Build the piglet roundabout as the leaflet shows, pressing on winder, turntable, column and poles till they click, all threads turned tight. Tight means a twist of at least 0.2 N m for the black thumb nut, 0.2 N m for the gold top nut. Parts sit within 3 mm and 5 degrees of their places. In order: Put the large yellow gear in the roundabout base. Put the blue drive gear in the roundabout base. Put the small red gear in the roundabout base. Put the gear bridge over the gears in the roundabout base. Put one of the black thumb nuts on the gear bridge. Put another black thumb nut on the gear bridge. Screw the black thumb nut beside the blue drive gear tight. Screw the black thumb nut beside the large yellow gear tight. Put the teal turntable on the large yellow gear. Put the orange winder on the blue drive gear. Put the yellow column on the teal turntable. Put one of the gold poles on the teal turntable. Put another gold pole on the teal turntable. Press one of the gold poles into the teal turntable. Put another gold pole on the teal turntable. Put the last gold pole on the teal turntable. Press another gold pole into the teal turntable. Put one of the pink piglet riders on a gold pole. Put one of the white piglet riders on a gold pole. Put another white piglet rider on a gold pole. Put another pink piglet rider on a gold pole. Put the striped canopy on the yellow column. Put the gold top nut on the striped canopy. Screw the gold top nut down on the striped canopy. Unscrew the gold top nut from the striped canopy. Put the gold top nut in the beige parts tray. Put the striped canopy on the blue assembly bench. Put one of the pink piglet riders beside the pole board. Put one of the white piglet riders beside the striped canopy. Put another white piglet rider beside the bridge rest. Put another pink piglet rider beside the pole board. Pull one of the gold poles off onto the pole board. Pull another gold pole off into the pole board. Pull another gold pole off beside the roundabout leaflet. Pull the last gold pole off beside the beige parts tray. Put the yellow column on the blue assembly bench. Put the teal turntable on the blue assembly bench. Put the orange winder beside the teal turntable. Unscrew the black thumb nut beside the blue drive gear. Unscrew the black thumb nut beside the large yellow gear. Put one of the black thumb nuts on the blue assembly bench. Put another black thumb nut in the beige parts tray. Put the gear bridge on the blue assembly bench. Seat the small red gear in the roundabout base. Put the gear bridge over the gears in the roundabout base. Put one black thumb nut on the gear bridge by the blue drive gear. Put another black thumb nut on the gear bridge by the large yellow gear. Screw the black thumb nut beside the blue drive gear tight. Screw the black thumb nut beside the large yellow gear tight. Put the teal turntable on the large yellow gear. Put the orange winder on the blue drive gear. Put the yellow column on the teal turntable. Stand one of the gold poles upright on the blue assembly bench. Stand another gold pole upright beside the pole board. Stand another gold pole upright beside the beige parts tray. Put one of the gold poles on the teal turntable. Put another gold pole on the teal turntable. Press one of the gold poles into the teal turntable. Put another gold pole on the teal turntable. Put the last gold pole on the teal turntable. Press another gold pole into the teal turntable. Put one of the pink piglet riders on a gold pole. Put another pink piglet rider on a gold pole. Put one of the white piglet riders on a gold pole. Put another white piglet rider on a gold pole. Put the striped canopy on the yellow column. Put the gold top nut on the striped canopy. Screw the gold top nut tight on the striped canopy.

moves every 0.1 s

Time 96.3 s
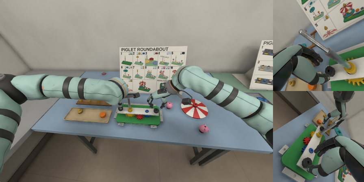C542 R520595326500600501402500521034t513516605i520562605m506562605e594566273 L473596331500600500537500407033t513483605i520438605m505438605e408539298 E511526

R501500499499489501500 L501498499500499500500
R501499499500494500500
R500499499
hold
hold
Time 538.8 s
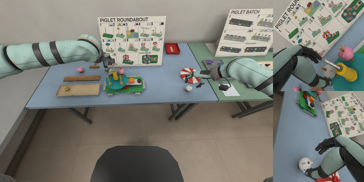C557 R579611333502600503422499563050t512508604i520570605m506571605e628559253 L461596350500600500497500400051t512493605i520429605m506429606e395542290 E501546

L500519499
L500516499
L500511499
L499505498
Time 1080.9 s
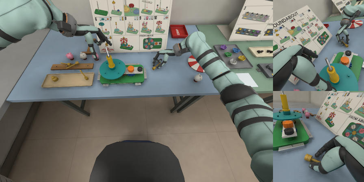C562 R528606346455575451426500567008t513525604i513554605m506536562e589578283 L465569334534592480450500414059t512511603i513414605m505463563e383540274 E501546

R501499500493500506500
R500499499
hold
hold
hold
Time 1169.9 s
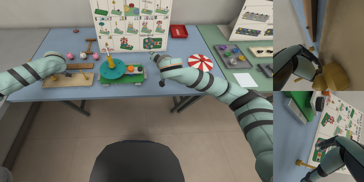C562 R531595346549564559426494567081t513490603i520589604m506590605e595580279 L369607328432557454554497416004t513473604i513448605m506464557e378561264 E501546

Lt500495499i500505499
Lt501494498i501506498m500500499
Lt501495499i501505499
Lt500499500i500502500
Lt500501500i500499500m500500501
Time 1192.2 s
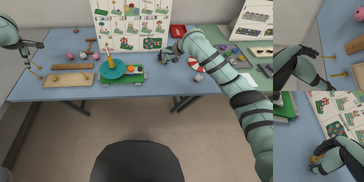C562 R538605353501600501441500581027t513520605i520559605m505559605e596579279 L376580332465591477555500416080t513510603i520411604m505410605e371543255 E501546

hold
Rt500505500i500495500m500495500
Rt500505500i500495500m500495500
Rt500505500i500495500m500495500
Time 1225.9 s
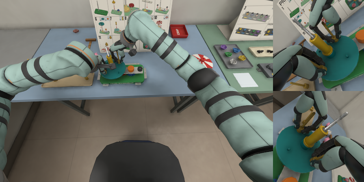C562 R477590340499600500404500529007t513529604i520547605m506550606e556569294 L462590323506600504523502403006t512470604i520452605m505450605e393561281 E501546

hold
Rt500518493
Rt500514495i498494497m500492496 Lt502482493i498509497m500508496
Rt500505499i499498500m500497499 Lt501494498i499503499m500503499
R501498499t500499500i500501500m500501500 Lt500501500i500499500m500499500
R501497499t500499500i500501500m500501500 L501498499t500501500i500499500m500499500
R501495499t500498500i500502500m500502500 L501496499t500502500i500499500m500498500
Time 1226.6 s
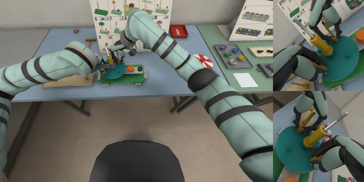C562 R477590340500600500404500529010t513527605i521548606m505551606e556569294 L462590323506600504523502403010t512472604i521450606m505448605e393561281 E501546

R500484499t500498500i500502500m500502500 L500483498t500502500i500498500m500498500
R500472499t500495500i500507500m500505500 L499469497t500506500i500494500m500494500
R501464498t500493500i500510500m501507500 L499461497t500509500i499490499m500492500e500475505
R502460498 L496460498t500507500i499492499m500494500e499475503
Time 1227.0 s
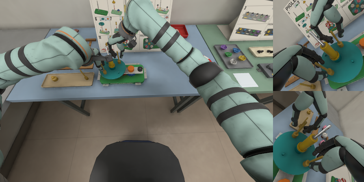C562 R477579340500600500404500529020t513523605i521554606m505556606e556563296 L461580323507600504523502403021t512477604i521445606m505443605e392553283 E501546

R505458499t500497500i499504500 L485468501500499500500e491481494
R508458499 L472480504499498501500i500499500e483492485
R514457499 L461492507499497501500e478503477
R520456498 L454501508500496501500t501500500e476509472
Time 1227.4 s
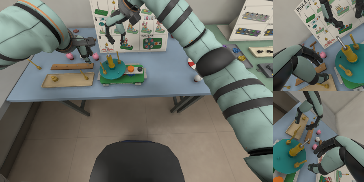C562 R481561340500600500404500529026t513520605i520559606m506559606e557552299 L449571325506600503526502403028t512481604i520440605m505440605e385548276 E501546

R522455498 L451505509500496501500e476509469
R522456499 L451506509499496502500e479507470
R521460499 L450505509499496502500e483505472
R518467498 L451505510500496501500
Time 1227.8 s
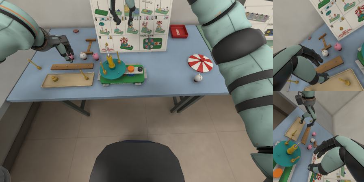C562 R490543340499600500404499529026t513520605i520559606m506559606e562540299 L427574329505600502531501405028t513481604i520440605m505440605e375550262 E501546

R510481499 L451505510500496501500
R504493499 L451505509500496502500
L451505509500496502500
L451505509500496502500e496506488
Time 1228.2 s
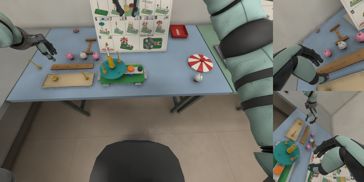C562 R492538339500600500404500529026t513520605i520559606m506559606e563536299 L405576334503600502537500407028t513481604i520440605m505440605e370549252 E501546

L451505509500496502500
L452505509500496501500
L451505509500496501500
L451505509499496502500
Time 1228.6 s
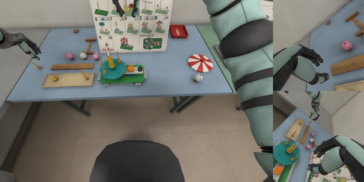C562 R492538340500600500404500529026t513520605i520559606m506559606e563536299 L382579339502600501542500409028t513481604i520440605m505440605e368551247 E501546

L452505509499496502500
L454506509500496502500
L465510507500496501500
L478512504
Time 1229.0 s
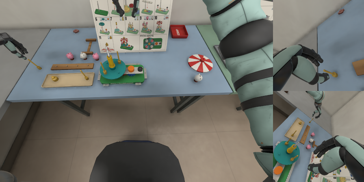C562 R493538340500600500404500529026t513520605i520559606m506559606e563536299 L363583343501600500547499412028t513481604i520440605m505440605e369554249 E501546

L490507502
hold
hold
L502498498
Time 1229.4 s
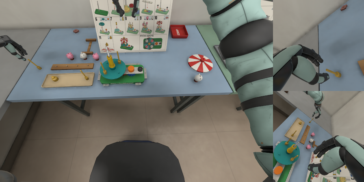C562 R493538340500600500404500529026t513520605i520559606m506559606e563536299 L360586344500600500547500412028t513481604i520440605m505440605e370555250 E501546

hold
L501500499
L501508500
L501517500501499501500
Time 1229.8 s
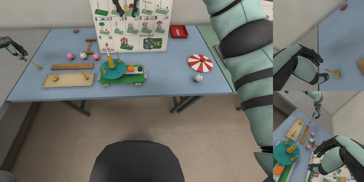C562 R493538340500600500404500529026t513520605i520559606m506559606e563536299 L360588344500600500547500412028t513481604i520440605m505440605e370556250 E501546

L501522499
L501524499500500500500
L501525499
L501524498
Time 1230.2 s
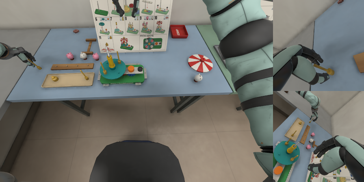C562 R493538340500600500404500529026t513520605i520559606m506559606e563536299 L360599344500600500548500412028t513481604i520440605m505440605e371562249 E501546

L501519498
L501512499
L501505499
hold
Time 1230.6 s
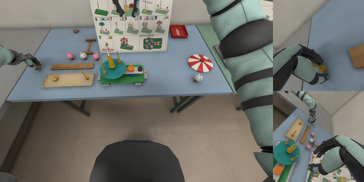C562 R493538340500600500404500529026t513520605i520559606m506559606e563536299 L360606344500600500548500412028t513481604i520440605m505440605e371565249 E501546

hold
hold
Lt500495500i500504500m500505500
hold
Li500504500m500505500
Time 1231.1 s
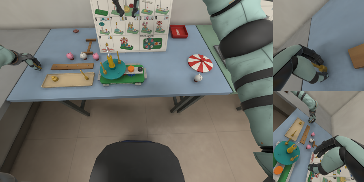C562 R493538340500600500404500529026t513520605i520559606m506559606e563536299 L360606344500600500548500412020t513477604i520444605m505444605e371565249 E501546

Lt500496500i500504500m500505500
Lt500496500i500504500m500505500
Li500504500m500505500
Lt500496500i500504500m500505500
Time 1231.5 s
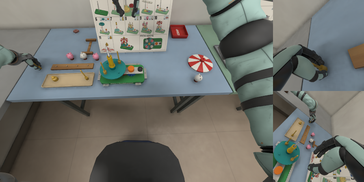C562 R493538340500600500404500529026t513520605i520559606m506559606e563536299 L360606344500600500548500412012t513473604i520448605m505449605e371565249 E501546

Lt500496500i500504500m500505500
Lt500501500i500505500m500500499
Lt500498499i500501500m500502499
Lt500493498i499501499m500503498
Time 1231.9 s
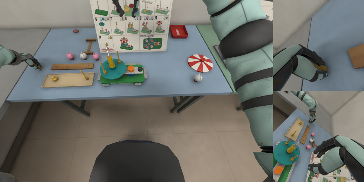C562 R493538340500600500404500529026t513520605i520559606m506559606e563536299 L360606344500600500548500412011t513474605i520451606m506450605e371565249 E501546

Lt501488497i499502499m500505499
L501490498t500490498
L502477498t500492498
L513468497501502500500i499504499m499505498e498492502
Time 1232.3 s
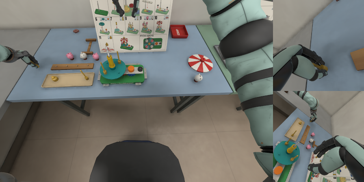C562 R493538339500600500404500529026t513520605i520559606m506559606e563536299 L361600344500600501548501412009t513472605i520450606m506450606e371563248 E501546

L532468494501506500500
L544471492501508500500
L549472491501508499500t500491497i499505498m500506497
L549472490500508499500t500490497
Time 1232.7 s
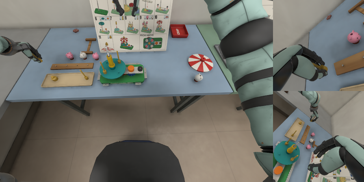C562 R493538339500600500404500529026t513520605i520559606m506559606e563536299 L379587341500600502538502407008t513472605i520450605m505451606e369557246 E501546

L549473490500509499500
L549473491501509498500t500489496
L549472491501509498500
L549472491500509499500
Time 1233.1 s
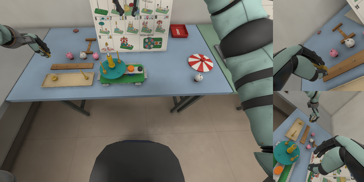C562 R492538339500600500404500529026t513520605i520559606m506559606e563536299 L401576337501600504525503403008t513472604i520450605m505451605e369551249 E501546

L550473490500509499500
L550473491501509498500e509497522
L549472491501509498500e511498525
L549472491501509499500e514495528
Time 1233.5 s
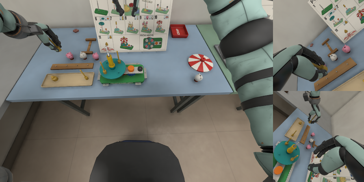C562 R492538339500600500404500529026t513520605i520559606m506559606e563536299 L422564333503600505512504401008t513472604i520450605m505451605e372548258 E501546

L549473491501509499500e517491530
L551477490501509499500e519493531
L552484490500508499500e522496533
L554491491500508499500e524499533
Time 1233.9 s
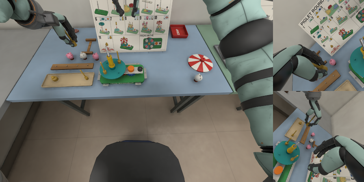C562 R492538339500600500404500529026t513520605i520559606m506559606e563536299 L444557330504600505500505400008t513472604i520450605m505451605e380544271 E501546

L555497491500509499500e528500533
L555500490500509500500e531501532
L555502489500508500500e534502531
L549510490500508500500
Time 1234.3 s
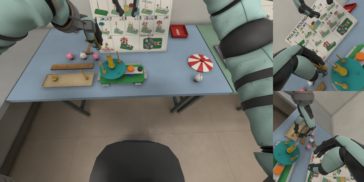C562 R492538339500600500404500529026t513520605i520559606m506559606e562536299 L468558326504600505487505401008t513472604i520450605m505451605e393543285 E501546

L537525493499509501500
L524538495499508501500
L513548496498507502500e509544500
L506547497498506502500
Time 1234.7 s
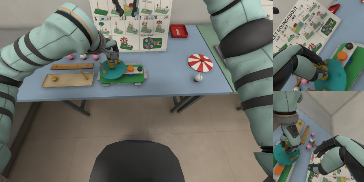C562 R492538339500600500404500529026t513520605i520559606m506559606e562536299 L477576324501600502475502403008t513472604i520450605m505451605e401555289 E501546

L504539498499505502500t499492498i500504499m500505498
L503525498t499493498i500503499m500504498
L501510498
hold
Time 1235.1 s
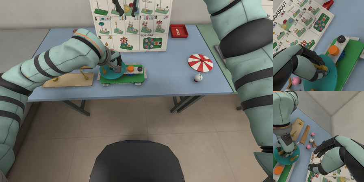C562 R492538339500600500404500529026t513520605i520559606m506559606e562536299 L478586324500600501472501404009t513472604i520450605m506451605e401565286 E501546

hold
L501502499501501501500
L501505498502501502500
L501505498
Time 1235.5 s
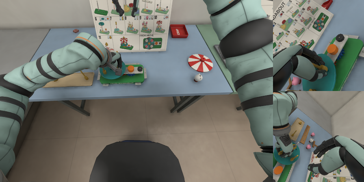C562 R492538339500600500404500529026t513520605i520559606m506559606e562536299 L478588323498600503471502404009t513472604i520450605m506451605e401566286 E501546

L501504499
L501503499
L500503499t501492498m499505498
Li499503499
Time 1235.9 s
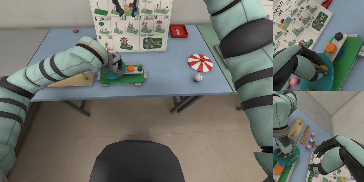C562 R492538339500600500404500529026t513520605i520559606m506559606e562536299 L478590324498600503471502404009t513472604i520450605m505451605e401568286 E501546

hold
hold
Lt500496499i500502499m500502499
Lt499500500i501500500m501500500
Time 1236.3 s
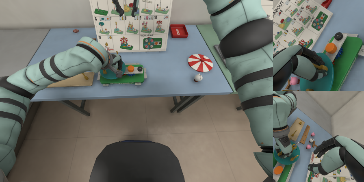C562 R492538339500600500404500529026t513520605i520559606m506559606e562536299 L478590324498600503471502404009t513472605i520450605m505451605e401568286 E501546

Lt500501500i500499500m500499500
Lt500502500i500498500m500498500
Lt500502500i500497500m500498500
Lt500503500i500497500m500497500
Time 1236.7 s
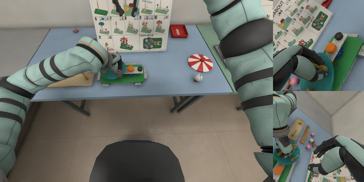C562 R492538339500600500404500529026t513520605i520559606m506559606e562536299 L478590324498600503471502404014t513475605i520448605m505449605e401568285 E501546

Lt500507500i500492500m500491500
hold
hold
hold
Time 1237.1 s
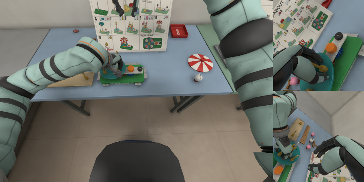C562 R492538339500600500404500529026t513520605i520559606m506559606e562536299 L478590324498600503471502404028t513481605i520440605m505440605e401568285 E501546

hold
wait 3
L501490498
L501477498
L501466498
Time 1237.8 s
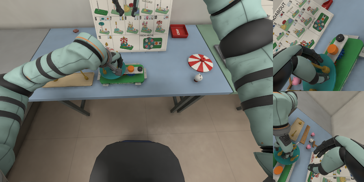C562 R492538339500600500404500529026t513520605i520559606m506559606e562536299 L478585323498600503471502404028t513481605i520440605m505440605e402564287 E501546

L502461497
L497464494500501500500e499478504
L488473488500502500500
L477486482499504500500
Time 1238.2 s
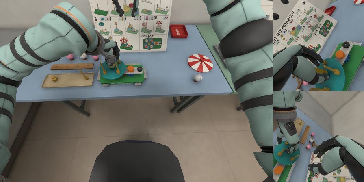C562 R492538339499600500404500529026t513520605i520559606m506559606e562536299 L475572321498600503470503405028t513481605i520440605m505440605e399554288 E501546

L467500476499506500500
L460508478499507499500e460514462
L456511487498507500500e462519456
L455513500498507500500e469520456
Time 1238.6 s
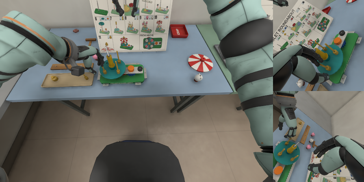C562 R492538339500600500404500529026t513520605i520559606m506559606e563536299 L459574313500600502460502408028t513481605i520440605m505440605e383557272 E501546

L457512512499507500500e479520463
L458512520499507501500e488520472
L460511524499507501500e494517480
L466513520499505500500e498516487
